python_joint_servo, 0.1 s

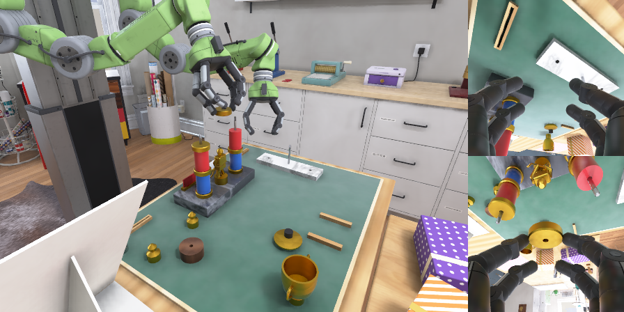R joints -33 -2 58 64 16 -120 -7, 579 -3 252, 51 -17 -85, 31 95 0, 38, tips 18 -27 147, 18 27 147, -18 19 145, -18 -18 145. L joints 15 -3 44 63 63 -116 -120, 559 220 113, 23 -36 -90, 84 54 0, 54, tips 18 35 147, 18 -35 146, -18 -35 147, -18 34 147. Torso joints 827. Base. Camera 935 -497 424, -50 74 -45, 83 56 -1
right.servo_j([-0.568, -0.026, 1.010, 1.109, 0.285, -2.097, -0.117])
right.gripper.move(0.038)
right.move_thumb(0.018, -0.027, 0.147)
right.move_index(0.018, 0.027, 0.147)
right.move_middle(-0.018, 0.019, 0.145)
right.move_ring(-0.018, -0.018, 0.145)
left.servo_j([0.263, -0.057, 0.765, 1.099, 1.103, -2.029, -2.092])
left.gripper.move(0.054)
left.move_thumb(0.018, 0.035, 0.147)
left.move_index(0.018, -0.035, 0.146)
left.move_middle(-0.018, -0.035, 0.147)
left.move_ring(-0.018, 0.034, 0.147)
torso.move(0.827)
base.move(0.000, 0.000, 0.000)

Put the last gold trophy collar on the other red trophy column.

right.servo_j([-0.658, 0.042, 0.992, 1.041, 0.275, -2.094, -0.084])
right.gripper.move(0.022)
right.move_thumb(0.018, -0.020, 0.145)
right.move_index(0.017, 0.016, 0.144)
right.move_middle(-0.018, 0.018, 0.145)
right.move_ring(-0.018, -0.017, 0.145)
left.move_index(0.018, -0.036, 0.146)
left.move_ring(-0.018, 0.035, 0.147)
base.move(0.000, 0.000, -0.001)
